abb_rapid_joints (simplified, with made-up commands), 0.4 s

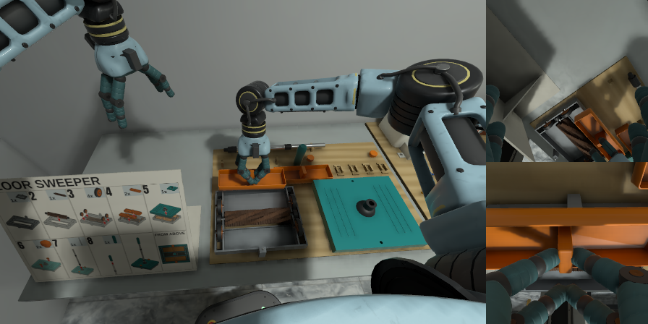R joints 96 35 -110 91 -67 82 -28, 432 -133 136, -33 7 -94, -20 -98 -1, 6, tips 19 -12 130, 19 10 131, -19 4 130, -19 -6 130. L joints 105 18 -87 62 -80 103 -4, 558 98 340, 0 0 -100, 64 -77 0, 112, tips 19 66 131, 19 -66 131, -19 -66 131, -19 66 131. Torso joints 728. Base. Camera 127 -20 621, 59 -16 -79, -26 -97 0
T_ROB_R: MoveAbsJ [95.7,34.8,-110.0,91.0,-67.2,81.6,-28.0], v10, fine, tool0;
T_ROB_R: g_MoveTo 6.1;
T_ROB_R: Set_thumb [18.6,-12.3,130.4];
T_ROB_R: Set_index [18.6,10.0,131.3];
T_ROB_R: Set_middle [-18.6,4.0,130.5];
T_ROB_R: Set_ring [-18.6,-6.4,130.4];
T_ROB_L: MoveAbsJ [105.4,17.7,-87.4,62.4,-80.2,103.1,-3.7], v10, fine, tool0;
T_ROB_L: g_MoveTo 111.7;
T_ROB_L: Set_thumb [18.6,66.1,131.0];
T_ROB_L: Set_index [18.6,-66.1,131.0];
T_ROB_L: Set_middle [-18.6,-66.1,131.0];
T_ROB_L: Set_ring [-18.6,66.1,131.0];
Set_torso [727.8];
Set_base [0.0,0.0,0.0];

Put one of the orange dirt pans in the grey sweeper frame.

T_ROB_R: MoveAbsJ [92.4,38.1,-112.3,97.8,-71.2,76.6,-25.1], v150, fine, tool0;
T_ROB_R: g_MoveTo 0.0;
T_ROB_R: Set_thumb [18.6,2.1,124.0];
T_ROB_R: Set_index [18.6,-12.4,119.4];
T_ROB_R: Set_middle [-18.6,-16.7,118.1];
T_ROB_R: Set_ring [-18.6,13.5,119.1];
T_ROB_L: MoveAbsJ [105.3,17.6,-87.4,62.2,-80.3,103.0,-3.8], v10, fine, tool0;
Set_base [-0.1,-0.2,0.0];
